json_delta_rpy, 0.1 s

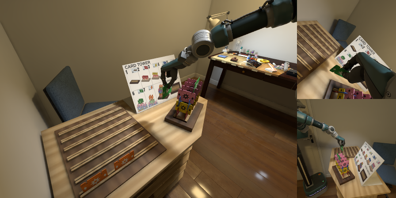R 361 -510 251, 1 0 -100, 95 -30 1, 0, tips 15 39 124, 24 51 126, 7 52 125, -10 43 56, -22 42 50. Base. Camera 253 30 544, 29 -78 -56, -93 -36 2

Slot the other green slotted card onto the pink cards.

{"arm": {"position": {"x": -9.6, "y": -20.7, "z": 7.7}, "rotation": {"roll": -0.1, "pitch": -0.2, "yaw": 1.1}}}
